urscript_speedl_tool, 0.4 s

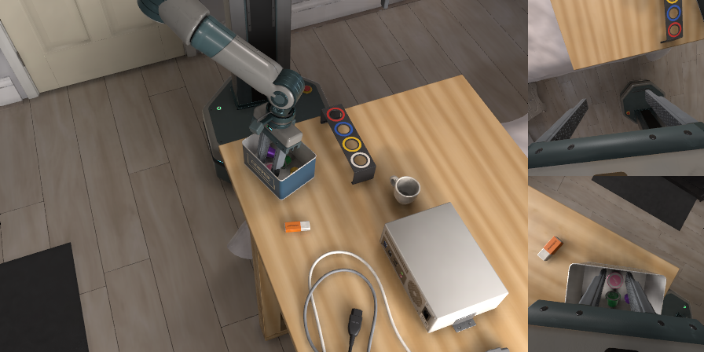R -24 1141 808, -17 98 -12, -63 -2 78, 43. L 354 926 1192, 0 100 0, -97 0 -26, 128. Camera 1187, -2 83 56, 100 3 0

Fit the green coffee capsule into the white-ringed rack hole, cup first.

speedl(in_tool([0.021, 0.002, -0.109, -0.02, -0.04, -0.01]), a=5) # right
rq_move(170) # right
speedl(in_tool([0.000, 0.000, 0.000, 0.00, 0.00, 0.00]), a=5) # left
rq_move(0) # left
